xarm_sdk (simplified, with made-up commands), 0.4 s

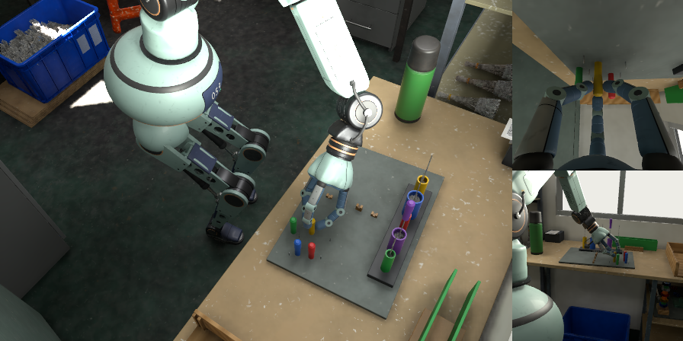R 412 -409 60, -21 -67 -71, 71 -60 36, 18, tips 0 -16 147, 15 9 147, -15 8 147. Base. Camera 498 -890 905, -23 55 -80, 96 28 -8
arm.set_servo_cartesian([411.5, -408.7, 60.3, 153.0, 37.2, 32.5])
arm.set_gripper_position(106)
arm.move_thumb(0.0, -16.1, 147.0)
arm.move_index(14.9, 8.9, 146.9)
arm.move_middle(-14.8, 8.4, 146.9)
base.move(0.0, 0.0, 0.0)

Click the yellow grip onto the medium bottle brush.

arm.set_gripper_position(0)
arm.move_thumb(0.0, -12.7, 146.5)
arm.move_index(10.6, 6.8, 145.7)
arm.move_middle(-10.4, 6.5, 146.1)
base.move(0.1, 0.1, 0.0)
